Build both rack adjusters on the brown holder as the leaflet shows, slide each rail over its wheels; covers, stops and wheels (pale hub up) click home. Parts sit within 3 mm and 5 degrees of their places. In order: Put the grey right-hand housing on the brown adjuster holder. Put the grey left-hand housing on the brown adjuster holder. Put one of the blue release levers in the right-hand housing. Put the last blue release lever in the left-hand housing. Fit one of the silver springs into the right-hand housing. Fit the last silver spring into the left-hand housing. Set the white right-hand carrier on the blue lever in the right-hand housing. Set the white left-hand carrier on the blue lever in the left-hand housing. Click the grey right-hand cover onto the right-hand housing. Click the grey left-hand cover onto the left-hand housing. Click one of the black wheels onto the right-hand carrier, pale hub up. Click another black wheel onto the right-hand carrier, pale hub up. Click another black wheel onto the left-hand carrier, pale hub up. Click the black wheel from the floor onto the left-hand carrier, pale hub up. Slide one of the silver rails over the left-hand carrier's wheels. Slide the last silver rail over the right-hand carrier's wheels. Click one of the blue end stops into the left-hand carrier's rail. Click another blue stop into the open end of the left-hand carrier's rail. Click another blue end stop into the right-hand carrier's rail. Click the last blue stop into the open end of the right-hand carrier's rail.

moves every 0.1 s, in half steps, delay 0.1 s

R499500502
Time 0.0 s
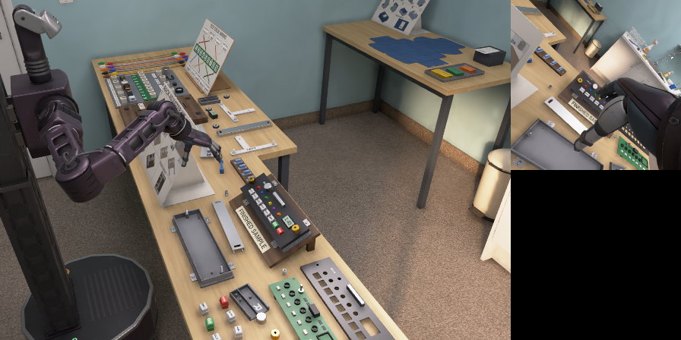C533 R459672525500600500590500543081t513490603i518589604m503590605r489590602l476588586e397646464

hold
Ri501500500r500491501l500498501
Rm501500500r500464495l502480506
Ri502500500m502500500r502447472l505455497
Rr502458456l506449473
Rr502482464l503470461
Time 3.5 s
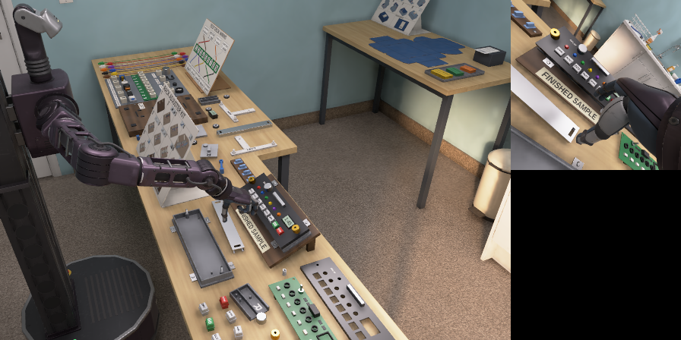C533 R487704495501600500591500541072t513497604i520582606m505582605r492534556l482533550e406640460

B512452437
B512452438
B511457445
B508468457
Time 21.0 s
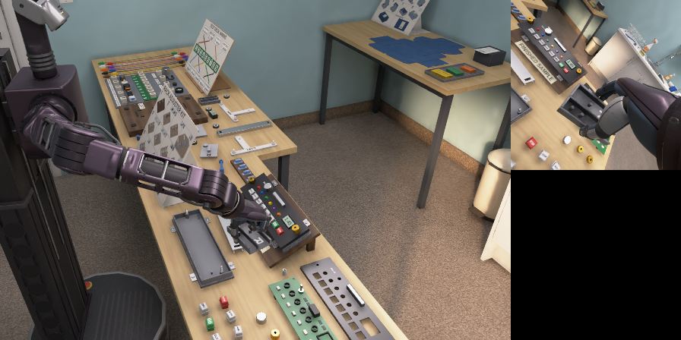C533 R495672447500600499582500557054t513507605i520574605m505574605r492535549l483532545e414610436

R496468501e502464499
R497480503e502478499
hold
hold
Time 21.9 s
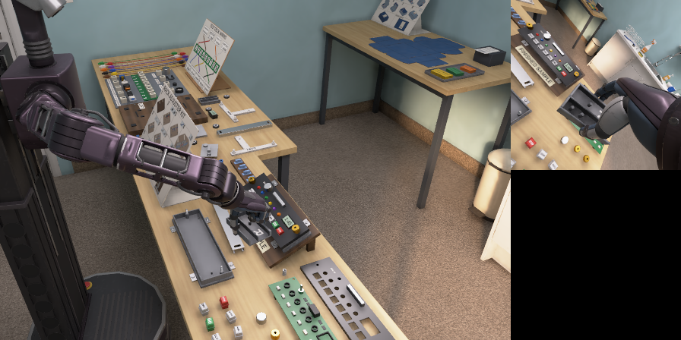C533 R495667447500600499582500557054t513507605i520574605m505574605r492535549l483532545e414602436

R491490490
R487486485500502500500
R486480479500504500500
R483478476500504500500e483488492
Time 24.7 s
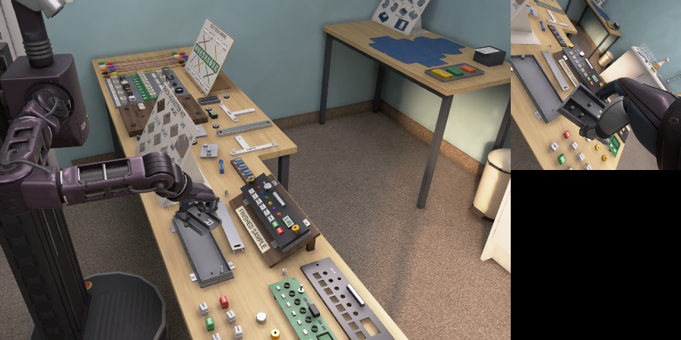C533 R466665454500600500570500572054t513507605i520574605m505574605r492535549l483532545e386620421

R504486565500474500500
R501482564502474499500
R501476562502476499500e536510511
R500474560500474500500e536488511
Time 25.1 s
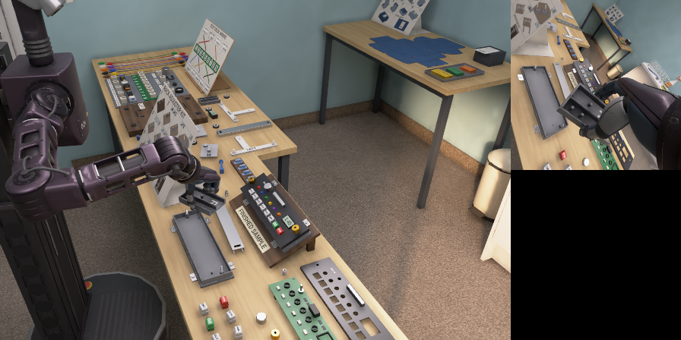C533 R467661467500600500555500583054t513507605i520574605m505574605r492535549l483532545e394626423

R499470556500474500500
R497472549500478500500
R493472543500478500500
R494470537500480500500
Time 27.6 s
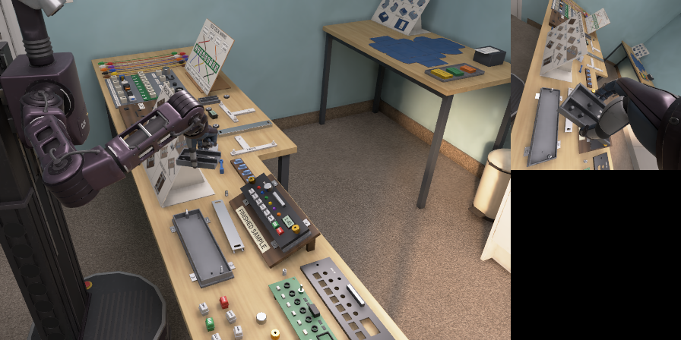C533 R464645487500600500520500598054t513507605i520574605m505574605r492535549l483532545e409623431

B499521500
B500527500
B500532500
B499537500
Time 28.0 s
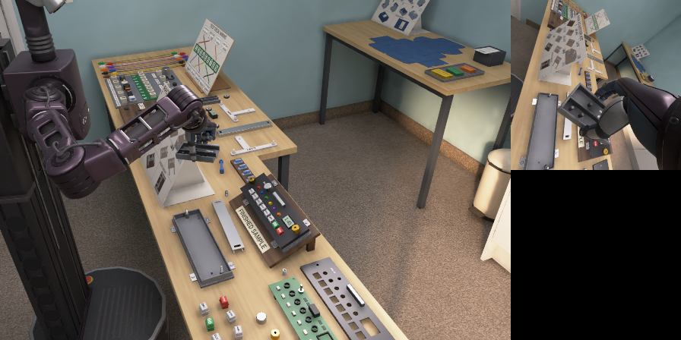C533 R462645497500600500520500598054t513507605i520574605m505574605r492535549l483532545e407623443

B499542499
B499546499
B499550500
B499555500
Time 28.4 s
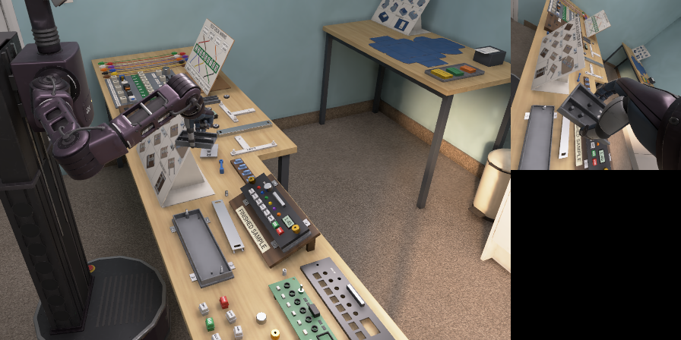C533 R459645513500600500520500598054t513507605i520574605m505574605r492535549l483532545e405623457

B499558500
B498561500
B498565500
B499568499
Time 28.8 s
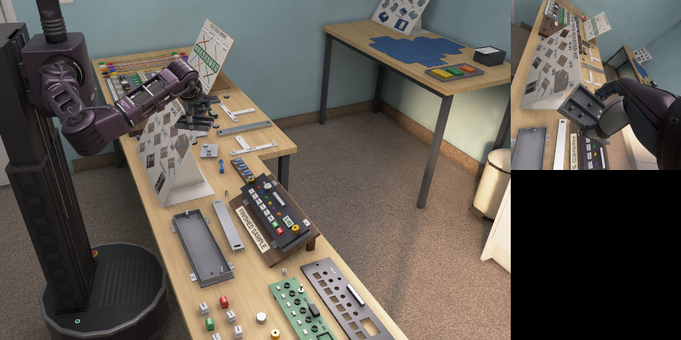C533 R454645541500600500520500598054t513507605i520574605m505574605r492535549l483532545e399623488

B499569499
B498572499
B498573500
B499575500
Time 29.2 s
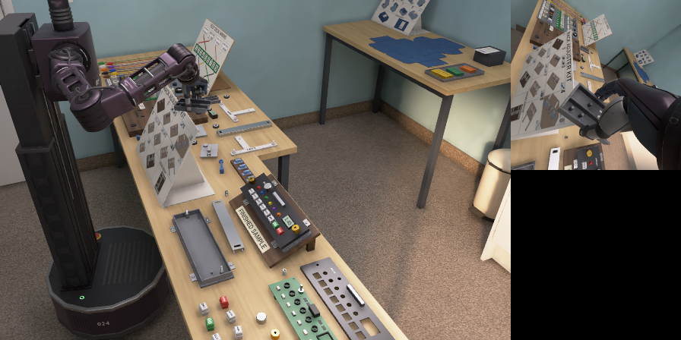C533 R450645567500600500520500598054t513507605i520574605m505574605r492535549l483532545e395623510

B499574500
B498575499
B498574499
B499573500
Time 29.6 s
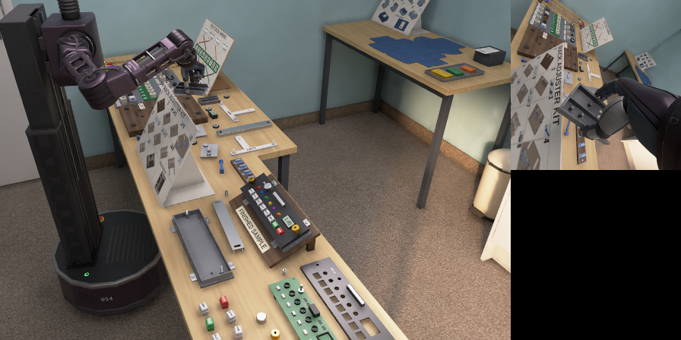C533 R445645599500600500520500598054t513507605i520574605m505574605r492535549l483532545e390623542

B499573500
B498573500
B498570499
B499567499
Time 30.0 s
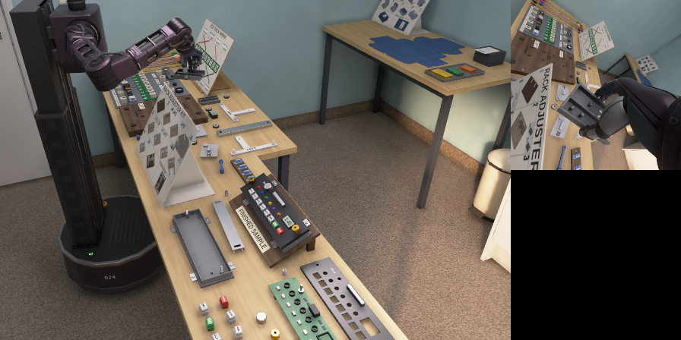C533 R439645630500600500520500598054t513507605i520574605m505574605r492535549l483532545e384623574

B499565500
B498562500
B498558500
B499555499
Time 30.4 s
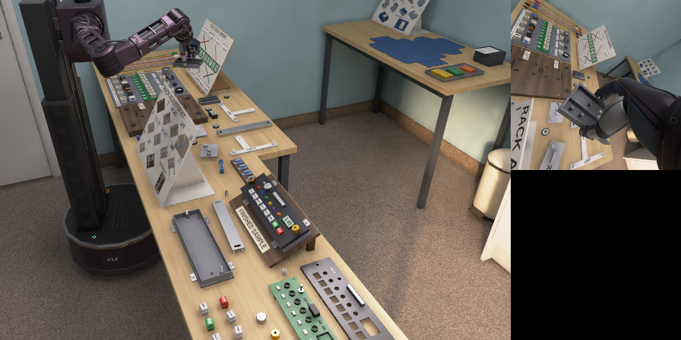C533 R434645661500600500521500598054t513507605i520574605m505574605r492535549l483532545e379623607

B499552499
B499546500
B499542500
B500538500
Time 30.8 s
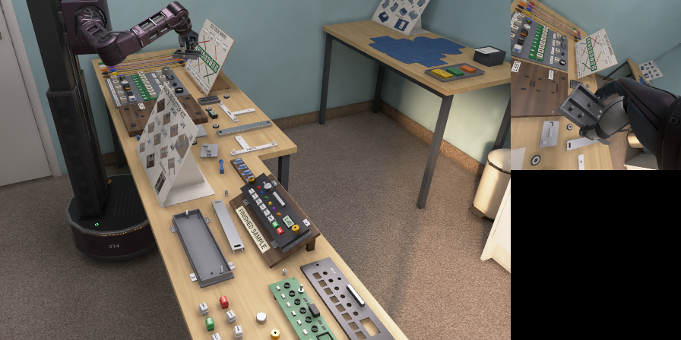C533 R431645680500600500521500598054t513507605i520574605m505574605r492535549l483532545e376623623

B500533500
B499527500
B499521500
B500516500
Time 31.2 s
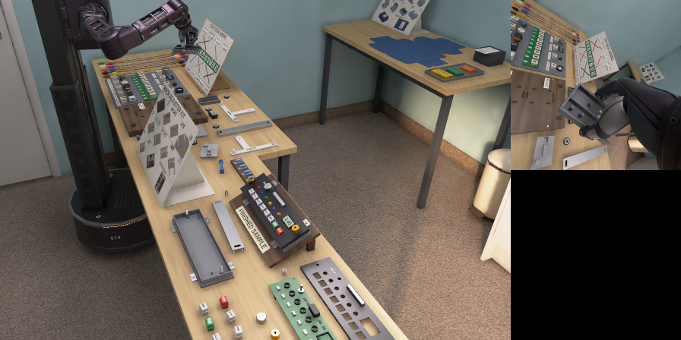C533 R428645695500600500521500598054t513507605i520574605m505574605r492535549l483532545e373623640

B500511500
hold
hold
hold
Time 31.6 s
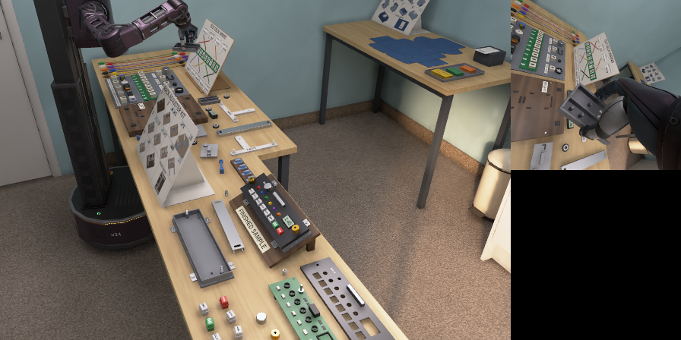C533 R428645699500600500521500598054t513507605i520574605m505574605r492535549l483532545e373623642

hold
hold
R491518513500494500500
R481542522500488500500e492500494
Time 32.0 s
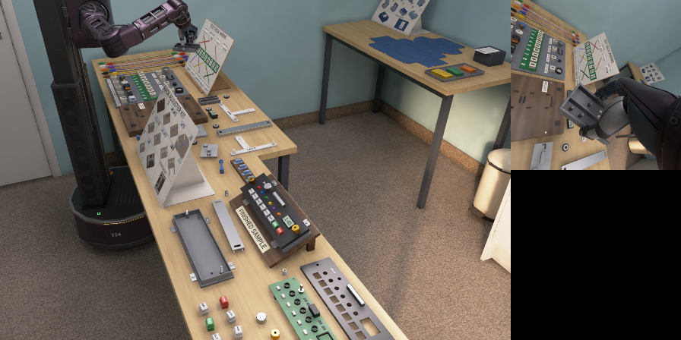C533 R428645698500600500520500598054t513507605i520574605m505574605r492535549l483532545e373623642

R473568530500480500500
R467584538500476500500
R460598544500472500500
R458606549500470500500
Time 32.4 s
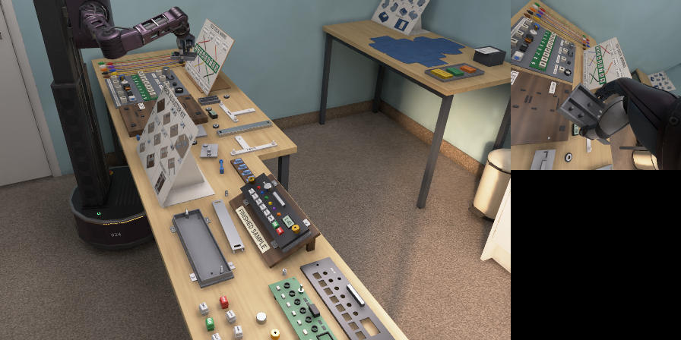C533 R423658704499600500508500600054t513507605i520574605m505574605r492535549l483532545e372625642

R456610550500468500500
R458608549500468500500
R458610549500468500500
R460608549499470498500
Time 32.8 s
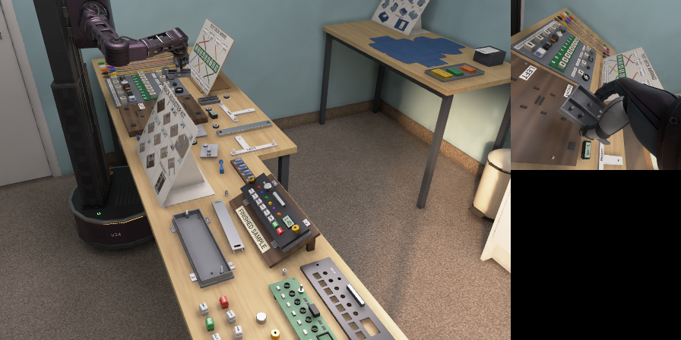C533 R414681714499600500485500599054t513507605i520574605m505574605r492535549l483532545e375634645

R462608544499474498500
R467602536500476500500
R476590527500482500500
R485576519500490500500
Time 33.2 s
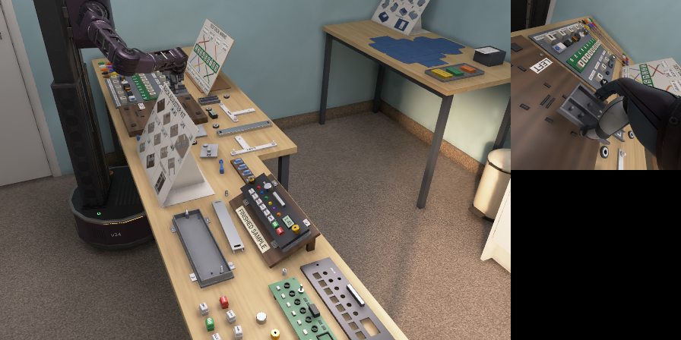C533 R407704723500600499465500594054t513507605i520574605m505574605r492535549l483532545e379645651

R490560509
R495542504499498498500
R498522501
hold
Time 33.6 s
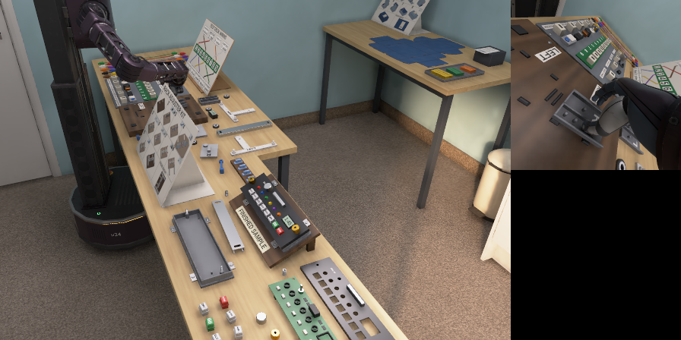C533 R404717725500600499461501592025t514526603i519564605m505563603r492535549l483532545e379652655

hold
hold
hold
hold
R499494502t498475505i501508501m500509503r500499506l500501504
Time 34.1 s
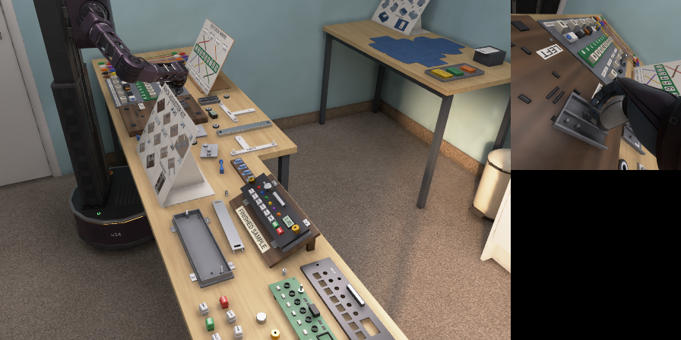C533 R405718725500600499461501592011t515536600i519560605m505559602r492535549l483532545e379652655

R498488501t498463505i501520501m500521503
R500482500500496500500t498466503i501520500m500521502
R503480497500492500500m500513500
R505482496498488499500r500500501l500500501
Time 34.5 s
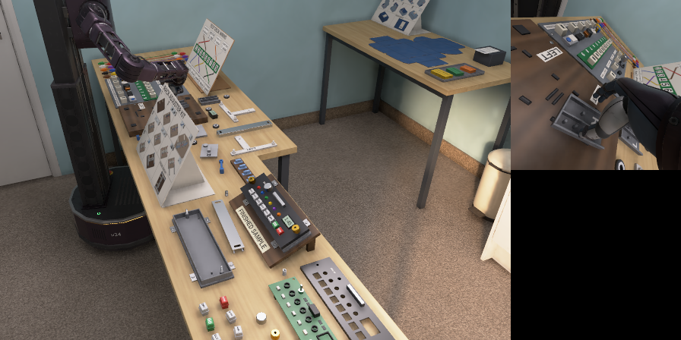C533 R405715724500600499458501591069t512499605i520581605m505581605r492534554l482533549e380651655

R507486494498486499500i500501500r500500501
R505490496498486499500
R503494497500490500500
hold
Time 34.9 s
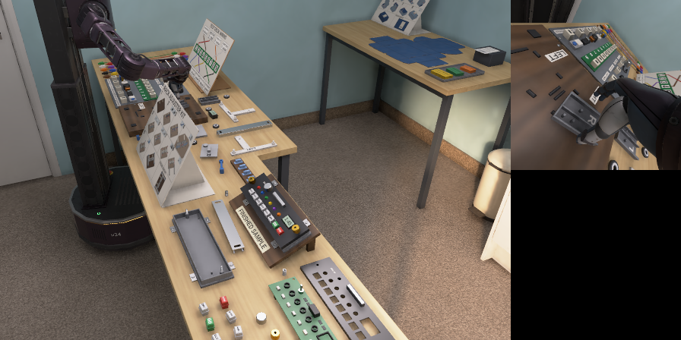C533 R406713723501600498451502587072t512497604i520582605m505582605r492534555l482533550e381650655

hold
hold
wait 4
R499512502498498499500
R499526502495498497500
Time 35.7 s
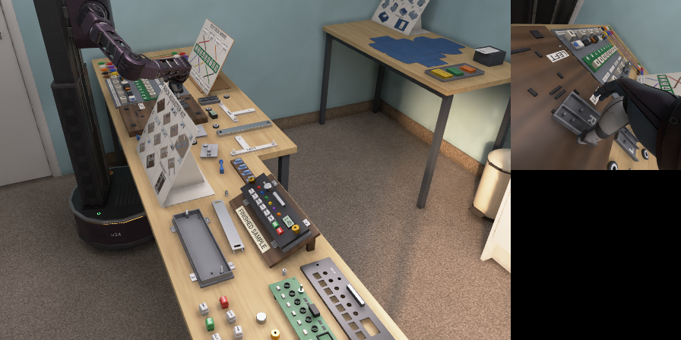C533 R406713723501600499450502586072t512497604i520582605m505582605r492534555l482533550e381650655

R499534502
R499532502
R499524502
R499512502
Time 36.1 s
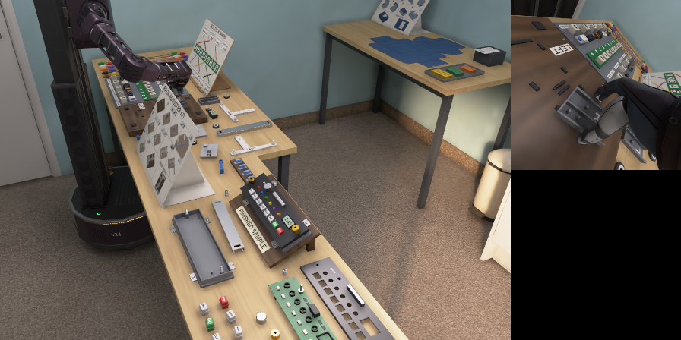C533 R406719723502600496449504586072t512497604i520582605m505582605r492534555l482533550e381653657

R501504502
hold
hold
hold
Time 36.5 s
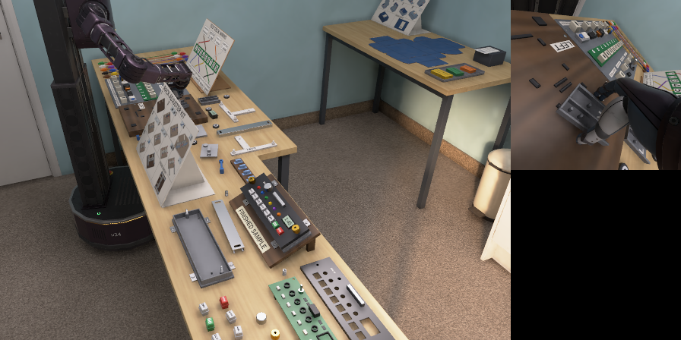C533 R406721723502600497449504586072t512497604i520582605m505582605r492534555l482533550e381654658

Rt500505500i500494500m500495500
R498500501
Rt500505500i500495500m500495500
Rt500505500i500494500m500495500
Rt500505500i500494500m500495500
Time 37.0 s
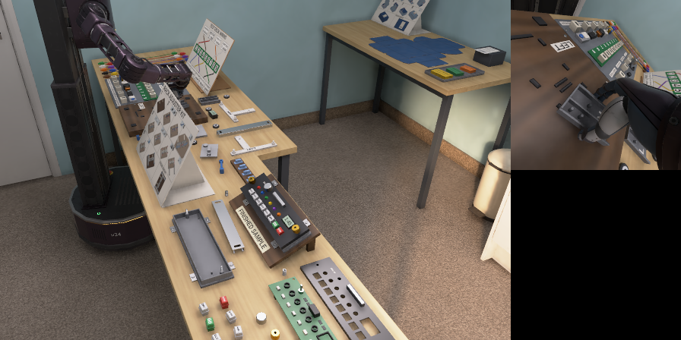C533 R406721723502600497449504586061t512502605i520575605m505576605r492534555l482533550e381654658

Rt500505500i500499500m500495500
Rt500501500i500499500m500499500
Rt501512500i499494500m500495499r500500499l500500499
Rt501522498i499488499m500490498r500500497l500500498
Rt502529496i499485499m500487498l501500498
Rr500500498l501500498
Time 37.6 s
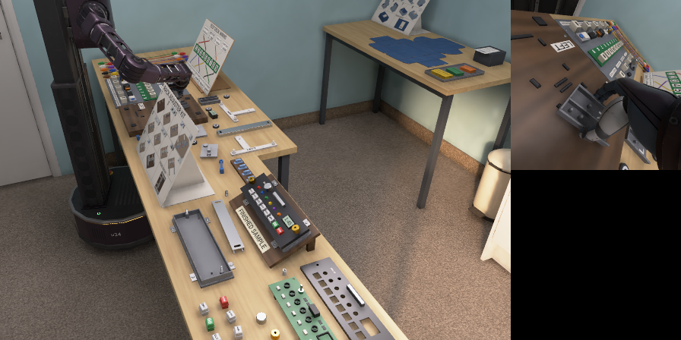C533 R406721723502600497449504586055t512505604i520572605m505573605r492534553l482533549e381654658

Rt502529496i499484499m500486498r500500498l501500498
Rr500500498
Rt502529495r500500498l500500498
hold
Rr500500498l500500498
hold
Rl501499500
hold
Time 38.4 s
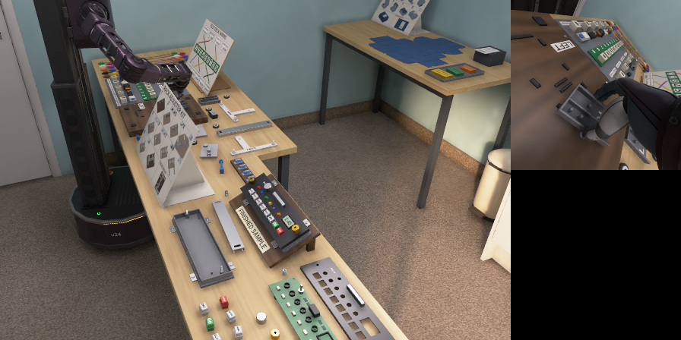C533 R406721723502600497449504586054t512505604i520572605m506572605r492534549l483532545e381654658

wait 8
R490490503502510501500
R483482505505518503500
R483480505505518503500
R485484504505516503500
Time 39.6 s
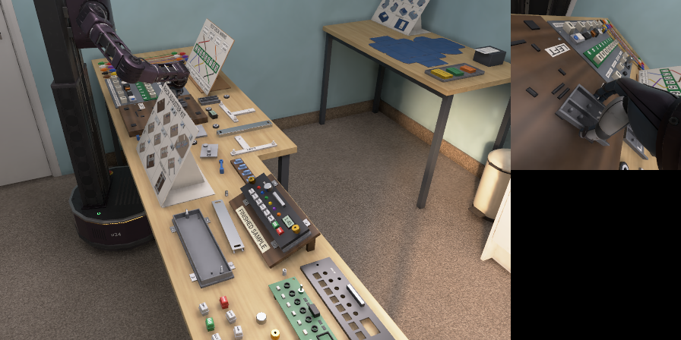C533 R404719724501600499456502590054t512505604i520572605m506572605r492534549l483532545e380653656

R491490505
hold
hold
hold
hold
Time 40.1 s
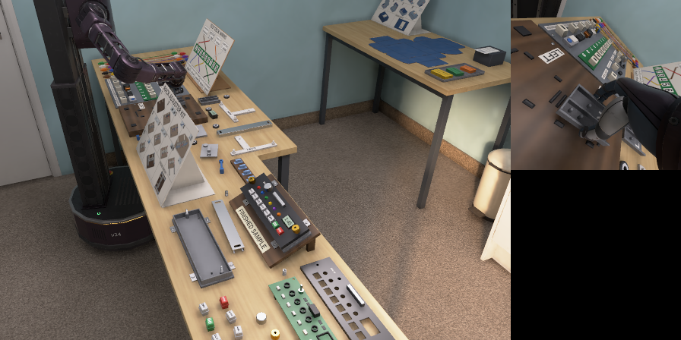C533 R403717724500600500461500592054t512505604i520572605m506572605r492534549l483532545e378652654

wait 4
R500502500
hold
hold
hold
R499502502
R499506502
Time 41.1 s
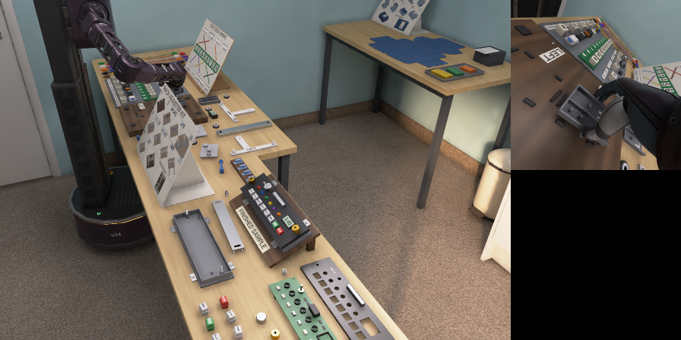C533 R403718724500600500461500592054t512505604i520572605m506572605r492534549l483532545e378652654

R501508502
R500508500
R498510501
R499510502
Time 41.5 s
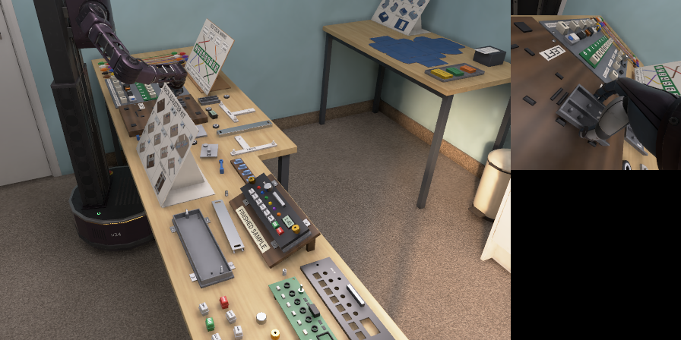C533 R403719724500600500461500592054t512505604i520572605m506572605r492534549l483532545e378653654

R499510502
R499510502
R498510501
R498510501
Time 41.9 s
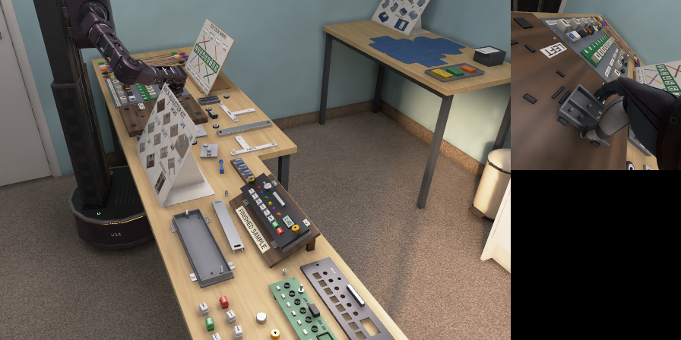C533 R403722724500600500461500592054t512506604i520572605m506573605r492534549l483532545e378654655

R501508502
R501510502
R500512500
R500498500
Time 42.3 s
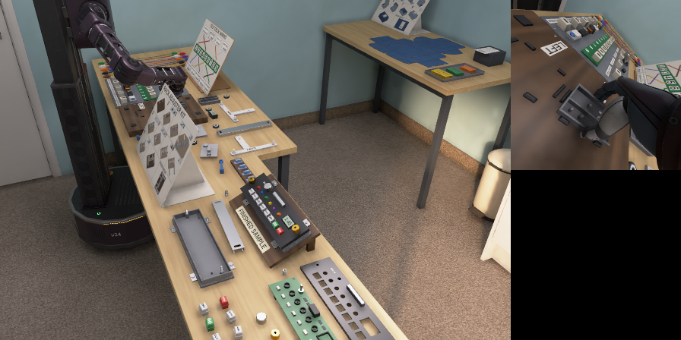C533 R403723724500600500461500592054t513505604i520572605m506572605r492534549l483532545e378655655

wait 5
Rt501516499i499491500m500492499
Rt500502500i500499500m500499500
Rt500498500i500502500m500502500
Rt500496500i500504500m500504500
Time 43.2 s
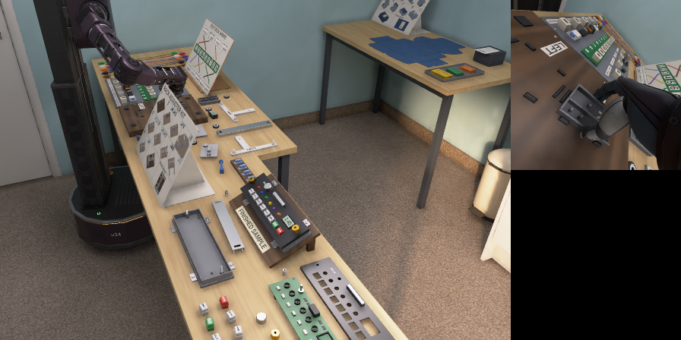C533 R403722724500600500461500592057t513504604i520574605m506574605r492534549l483532545e378655655

Rt500493500i500506500m500506500r500500501l500500501
Rt500495500i500506500m500506500r500500502
R499500502t500498500i500502500m499502500r499501504l500501503
Rt500501500r499500504l500500503
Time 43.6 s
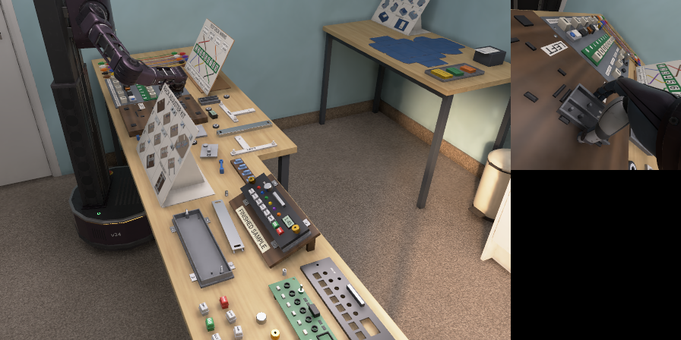C533 R403722724500600500461500592070t512498604i520580605m506580605r492533550l483532546e378655655

R499498502l500500502
R499492502r500500502l500500501
R499484502r500500502
R499472502l500501501
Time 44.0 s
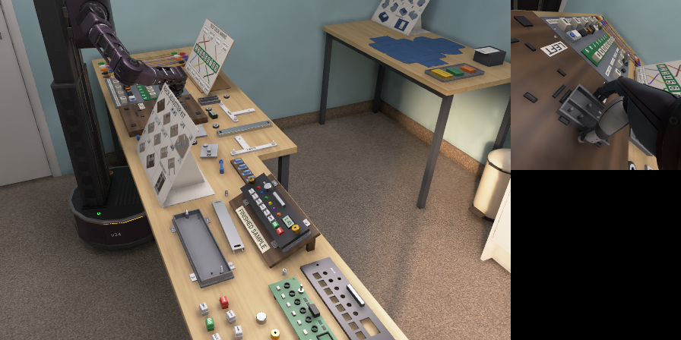C533 R403722724500600500461500592068t512499604i520579605m505580605r492534554l482532549e378654655

R500464500
R498462501
R499466502
R499472502
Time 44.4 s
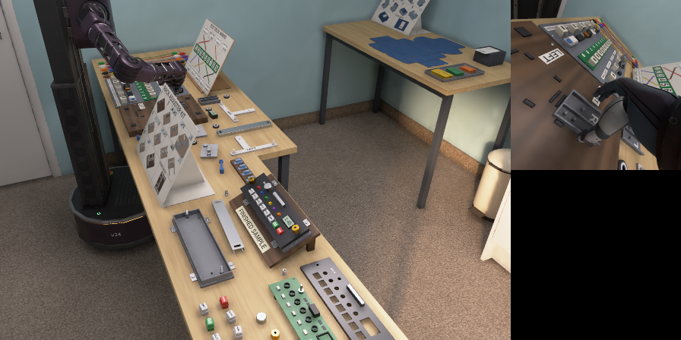C533 R403715724500600500461500592068t512499604i520579605m505580605r491533555l482533550e378651653

R501482502
hold
hold
hold
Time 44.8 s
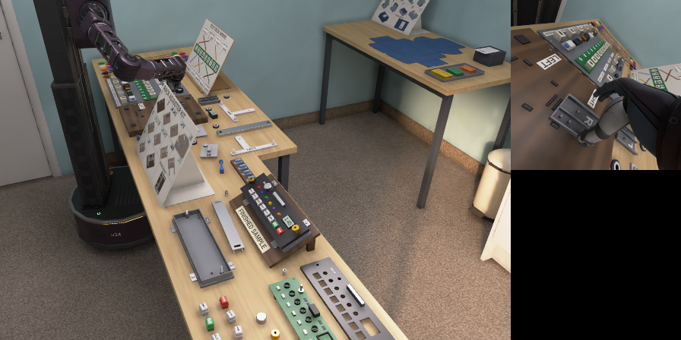C533 R403711724500600500461500592068t512499604i520579605m505580605r491533555l482533550e378650652

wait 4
R504482505t500498500i500502500m500502500
R513468515
R537474537498502501500
R563490563
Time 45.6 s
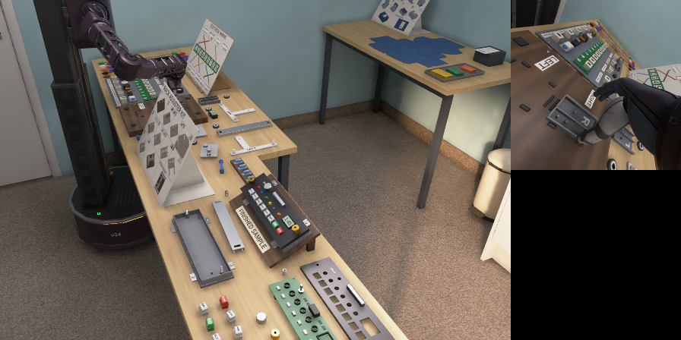C533 R405708726500600500461500592071t512497604i520581605m505581605r491533555l482533550e381650655

R582498579500502500500
R588500585e565512592
R588500583499502498500
R582502579
